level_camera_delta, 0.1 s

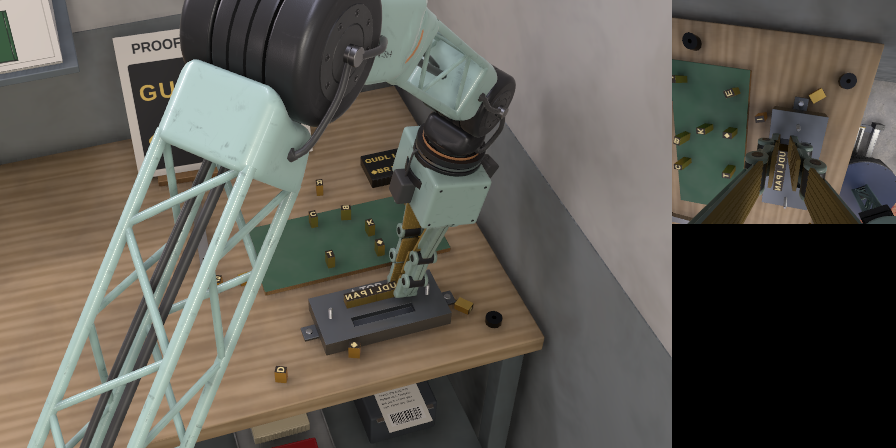R 85 1024 927, -19 98 0, 30 6 -95, 15. Base. Camera 1077, -1 70 71, 100 1 0

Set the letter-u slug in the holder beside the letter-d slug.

R499501500500500500515 B500500500
